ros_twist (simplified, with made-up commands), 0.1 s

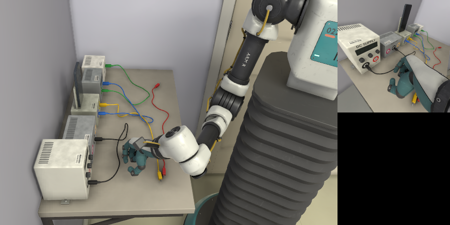R 384 -415 76, 35 -27 -90, -60 -80 0, 9, tips 18 30 107, 18 64 108, 7 44 74, -10 40 66, -22 39 60. Base. Camera 869 -117 786, -71 -27 -65, -43 90 9

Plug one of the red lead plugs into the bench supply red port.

twist: {linear: {x: -0.084, y: 0.054, z: -0.002}, angular: {x: -0.04, y: 0.01, z: 0.75}}
gripper: {position: 0.009}
thumb: {thumb_x: 0.000, thumb_y: 0.000, thumb_z: 0.000}
index: {index_x: 0.000, index_y: 0.000, index_z: 0.000}
middle: {middle_x: 0.000, middle_y: 0.000, middle_z: 0.000}
ring: {ring_x: 0.000, ring_y: 0.000, ring_z: 0.000}
little: {little_x: 0.000, little_y: 0.000, little_z: 0.000}
cmd_vel: {linear: {x: 0.000, y: 0.000}, angular: {z: 0.00}}
